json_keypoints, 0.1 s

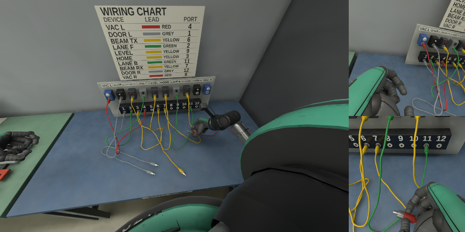R 348 -284 102, 8 60 -79, 79 -52 -32, 1, tips 19 34 106, 19 57 107, 6 45 62, -10 43 56, -22 42 51. L 481 288 224, -22 -73 -65, -97 24 5, 11, tips 18 -28 106, 17 -65 108, 6 -43 74, -10 -40 66, -21 -39 60. Base. Head -28 45. Camera 79 -38 595, 61 -33 -72, -47 -88 1
{"right": {"points": [338.4, -356.3, 197.4, 339.1, -278.1, 105.7, 356.0, -289.3, 98.8], "thumb": [18.8, 34.3, 105.9], "index": [19.1, 56.6, 107.1], "middle": [6.2, 44.8, 62.4], "ring": [-9.9, 43.2, 55.7], "little": [-21.9, 41.9, 50.9]}, "left": {"points": [507.1, 375.8, 301.8, 465.8, 292.2, 224.7, 496.2, 284.6, 223.0], "thumb": [17.8, -28.1, 105.9], "index": [17.4, -65.4, 108.2], "middle": [6.4, -43.4, 73.9], "ring": [-10.0, -39.9, 66.0], "little": [-21.2, -39.2, 59.6]}, "base": [0.0, 0.0, 0.000], "head": [-0.487, 0.784]}

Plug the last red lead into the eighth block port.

{"right": {"points": [344.2, -333.0, 194.3, 357.5, -253.1, 105.2, 370.3, -266.4, 97.4], "thumb": [20.0, 51.2, 96.0], "index": [21.6, 41.5, 98.1], "middle": [6.2, 44.8, 62.8], "ring": [-10.3, 42.7, 55.6], "little": [-21.3, 41.3, 51.0]}, "left": {"points": [507.0, 375.8, 301.9, 465.4, 292.2, 224.8, 496.3, 284.5, 223.1], "thumb": [17.7, -27.3, 106.7], "index": [17.4, -65.2, 108.2], "middle": [6.4, -43.0, 73.8], "ring": [-10.1, -40.1, 65.4], "little": [-21.0, -39.2, 59.7]}, "base": [0.0, -0.2, 0.000], "head": [-0.484, 0.784]}
